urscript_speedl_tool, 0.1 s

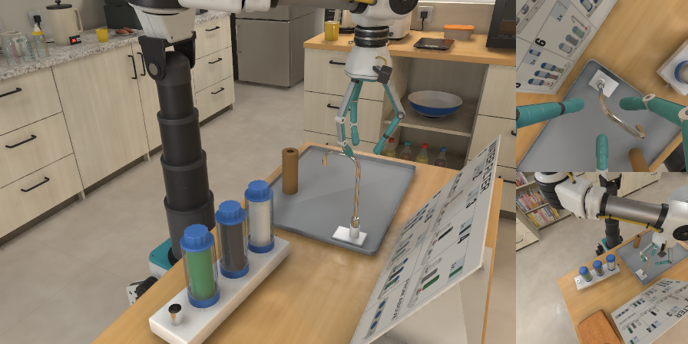R 195 374 776, 0 100 0, -91 0 41, 49, tips 0 -31 199, 27 15 199, -26 15 199. Base. Camera 609, -2 48 88, 100 3 0

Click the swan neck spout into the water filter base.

speedl(in_tool([-0.001, -0.001, 0.135, 0.00, 0.00, 0.00]), a=5)
rq_move(196)
set_thumb([0.000, 0.015, 0.000])
set_index([-0.010, -0.005, 0.000])
set_middle([0.010, -0.010, 0.000])
set_base([0.000, 0.000, 0.00])
